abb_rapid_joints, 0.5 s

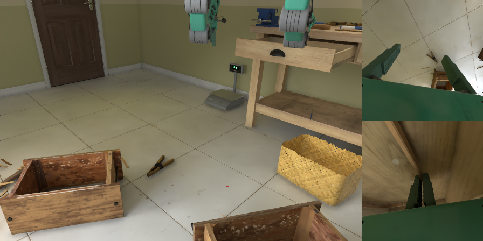R joints -11 -2 47 59 62 -117 -28, 513 -42 736, 5 40 -91, -99 14 1, 6. L joints 25 -52 65 105 120 152 -136, 285 357 809, 8 -2 -100, -75 -66 -5, 104. Torso joints 173. Base. Camera -1169 -617 1067, 69 59 -43, 65 -76 0
T_ROB_R: MoveAbsJ [-10.9,-2.1,47.0,58.6,62.1,-116.9,-27.9], vmax, fine, tool0;
T_ROB_R: g_MoveTo 5.8;
T_ROB_L: MoveAbsJ [25.3,-52.2,64.8,105.4,120.0,151.9,-136.3], vmax, fine, tool0;
T_ROB_L: g_MoveTo 104.0;
Set_torso [172.7];
Set_base [0.0,0.0,0.0];

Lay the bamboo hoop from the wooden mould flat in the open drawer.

T_ROB_R: MoveAbsJ [-10.9,-2.3,46.1,58.8,60.9,-115.1,-29.3], vmax, fine, tool0;
T_ROB_R: g_MoveTo 0.0;
T_ROB_L: MoveAbsJ [25.3,-52.2,64.8,105.4,119.9,151.9,-136.4], vmax, fine, tool0;
Set_base [-0.1,0.0,0.0];
